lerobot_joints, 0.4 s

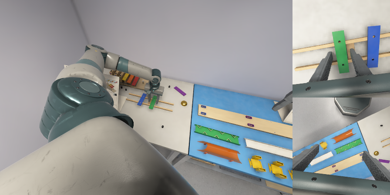R joints 112 31 -89 112 -68 95 -99, 511 -107 1268, 0 0 -100, 0 100 0, 128. L joints 47 66 -79 104 66 -67 73, 478 436 807, 0 -1 -100, -53 85 0, 52. Torso joints 831. Base. Head 51 52. Camera 103 60 1548, 38 47 -80, 78 -63 0
{"right_j1.pos": 111.7, "right_j2.pos": 31.4, "right_j3.pos": -88.7, "right_j4.pos": 111.5, "right_j5.pos": -68.2, "right_j6.pos": 94.7, "right_j7.pos": -98.7, "right_grip.pos": 100, "left_j1.pos": 47.4, "left_j2.pos": 65.6, "left_j3.pos": -79.2, "left_j4.pos": 103.8, "left_j5.pos": 65.6, "left_j6.pos": -66.9, "left_j7.pos": 73.2, "left_grip.pos": 40, "t1.pos": 830.9, "forward.pos": 0.0, "left.pos": 0.0, "turn_left.pos": 0.0, "pan.pos": 50.9, "tilt.pos": 52.5}

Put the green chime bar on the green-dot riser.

{"right_j1.pos": 111.7, "right_j2.pos": 31.4, "right_j3.pos": -88.7, "right_j4.pos": 111.5, "right_j5.pos": -68.2, "right_j6.pos": 94.7, "right_j7.pos": -98.7, "right_grip.pos": 100, "left_j1.pos": 47.0, "left_j2.pos": 65.3, "left_j3.pos": -79.3, "left_j4.pos": 103.4, "left_j5.pos": 65.0, "left_j6.pos": -66.5, "left_j7.pos": 73.4, "left_grip.pos": 40, "t1.pos": 830.9, "forward.pos": 0.0, "left.pos": -0.1, "turn_left.pos": 0.0, "pan.pos": 50.9, "tilt.pos": 52.5}
